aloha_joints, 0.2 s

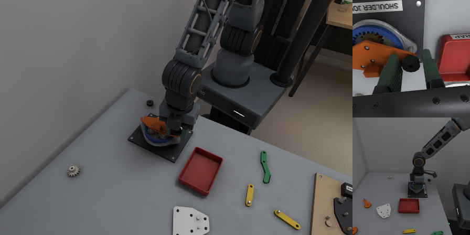R joints -6 19 121 0 41 166, 438 43 79, 0 0 -100, -35 94 0, 34. Torso joints 450. Base. Camera 758 279 566, -54 -41 -74, -65 76 5
[-0.113, 0.327, 2.107, 0.001, 0.709, 2.899, 0.36, 0.450, 0.000, 0.000, 0.000]

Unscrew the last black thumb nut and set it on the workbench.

[-0.113, 0.327, 2.107, 0.001, 0.708, 2.904, 0.20, 0.450, 0.000, 0.000, 0.000]
